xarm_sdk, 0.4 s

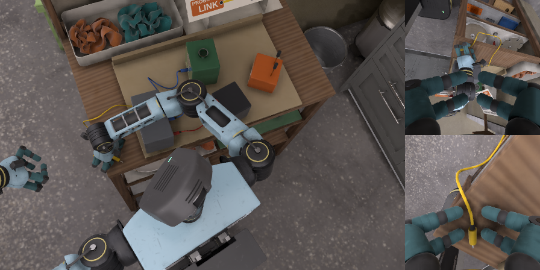R 401 88 873, 0 0 -100, 49 -87 0, 23, tips 19 -19 109, 19 19 109, -19 20 109, -19 -20 109. L 404 270 1107, 9 -64 -77, 99 13 0, 12, tips 19 14 109, 19 -14 109, -19 -14 109, -19 14 109. Base. Camera -59 115 2285, 24 -23 -94, -54 -84 7
right.set_servo_cartesian([401.0, 88.0, 872.9, 179.9, 0.2, 29.6])
right.set_gripper_position(172)
right.move_thumb(18.6, -19.5, 109.1)
right.move_index(18.6, 19.3, 109.1)
right.move_middle(-18.6, 19.8, 109.3)
right.move_ring(-18.6, -19.5, 108.9)
left.set_servo_cartesian([404.1, 270.4, 1107.3, 179.9, 40.1, 97.7])
left.set_gripper_position(94)
left.move_thumb(18.6, 14.3, 108.9)
left.move_index(18.6, -14.3, 109.0)
left.move_middle(-18.6, -13.8, 108.7)
left.move_ring(-18.6, 13.8, 108.7)
base.move(0.0, 0.0, 0.0)

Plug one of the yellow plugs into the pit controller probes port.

right.set_servo_cartesian([400.8, 87.3, 870.8, 179.9, 0.2, 29.6])
right.set_gripper_position(104)
right.move_thumb(18.5, -14.5, 109.0)
right.move_index(18.6, 14.2, 109.0)
right.move_middle(-18.6, 14.7, 109.0)
right.move_ring(-18.6, -14.5, 108.9)
left.set_servo_cartesian([403.5, 269.8, 1106.7, 179.9, 40.0, 97.7])
left.move_thumb(18.6, 14.7, 109.3)
left.move_index(18.6, -14.1, 108.8)
left.move_middle(-18.6, -14.4, 109.1)
left.move_ring(-18.6, 14.5, 109.1)
